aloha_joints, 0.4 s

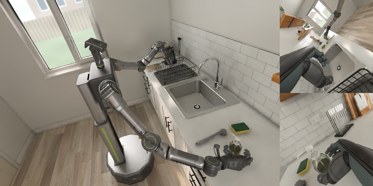R joints 26 56 37 119 -44 -6, 729 -736 992, 59 67 -44, 75 -66 0, 78, tips 18 8 148, 25 104 149, 5 103 149, -15 104 145, -32 103 130. L joints 49 32 85 82 -99 -59, 712 232 1148, 24 -23 -94, 3 97 -23, 43, tips 18 -25 148, 28 -86 150, 8 -86 149, -12 -48 79, -26 -46 71. Torso joints 807. Camera 215 -1166 1880, 7 82 -57, 96 -21 -19
[0.864, 0.559, 1.487, 1.437, -1.721, -1.030, 0.38, 0.018, -0.025, 0.148, 0.028, -0.086, 0.150, 0.008, -0.086, 0.149, -0.012, -0.048, 0.079, -0.026, -0.046, 0.071, 0.459, 0.985, 0.646, 2.074, -0.769, -0.097, 0.68, 0.018, 0.008, 0.148, 0.025, 0.104, 0.149, 0.005, 0.103, 0.149, -0.015, 0.104, 0.145, -0.032, 0.103, 0.130, 0.807]

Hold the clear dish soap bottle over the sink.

[0.863, 0.559, 1.487, 1.438, -1.721, -1.030, 0.38, 0.018, -0.025, 0.148, 0.028, -0.086, 0.150, 0.007, -0.086, 0.150, -0.012, -0.048, 0.079, -0.026, -0.046, 0.071, 0.464, 0.975, 0.648, 2.063, -0.760, -0.094, 0.58, 0.018, 0.012, 0.148, 0.025, 0.097, 0.149, 0.005, 0.096, 0.149, -0.015, 0.096, 0.145, -0.032, 0.095, 0.130, 0.807]
